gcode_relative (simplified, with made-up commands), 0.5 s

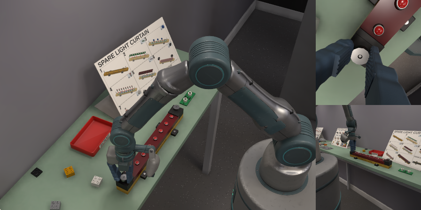R 522 193 67, 0 0 -100, -95 -30 0, 24. Base. Camera 75 899 1276, 30 -64 -71, -91 -42 0

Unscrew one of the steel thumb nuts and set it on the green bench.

G91 G1 X8.7 Y-6.6 Z0.2 A0.2 B0.2 C58.6 S0.0
